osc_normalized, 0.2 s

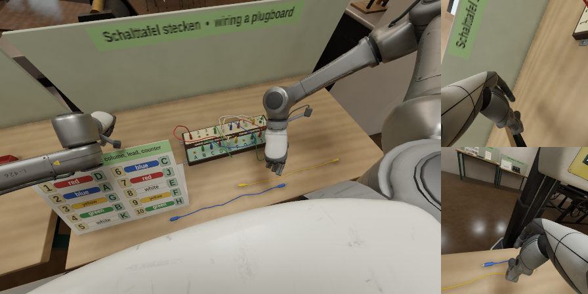R 296 -293 957, -16 -22 -96, -84 54 1, 14, tips 16 30 122, 18 72 124, 7 47 80, -11 43 72. L 582 286 983, 14 42 -90, -95 32 0, 12, tips 16 -30 122, 18 -71 124, 7 -47 80, -11 -43 71. Base. Head -17 59. Camera 120 -20 1499, 49 -15 -86, -28 -96 0

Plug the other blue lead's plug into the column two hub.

[-0.074, -0.005, -0.163, -0.163, 0.074, 0.313, 0.73, 0.000, 0.000, 0.000, 0.000, 0.000, 0.000, 0.000, 0.000, 0.000, 0.000, 0.000, 0.000, 0.000, 0.003, -0.001, 0.000, 0.000, 0.000, 0.76, 0.000, 0.000, 0.000, 0.000, 0.000, 0.000, 0.000, 0.000, 0.000, 0.000, 0.000, 0.000, 0.000, 0.000, 0.000, 0.000, 0.000]
